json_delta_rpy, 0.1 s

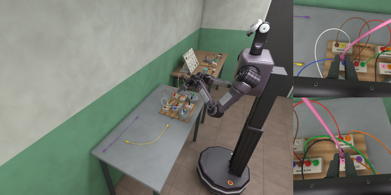R 562 -245 193, 63 -5 -78, -8 -100 0, 11. L 564 -10 276, 63 -4 -77, -7 -100 -1, 11. Base. Camera 232 1292 1095, 39 -74 -56, -90 -44 -4

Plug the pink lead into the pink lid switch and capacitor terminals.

{"right": {"position": {"x": 2.4, "y": 0.0, "z": -25.1}, "rotation": {"roll": 0.1, "pitch": 0.7, "yaw": -0.6}, "grip": 0.00}, "left": {"position": {"x": 2.5, "y": -12.6, "z": 0.3}, "rotation": {"roll": 0.3, "pitch": 0.5, "yaw": -0.5}, "grip": 0.00}}
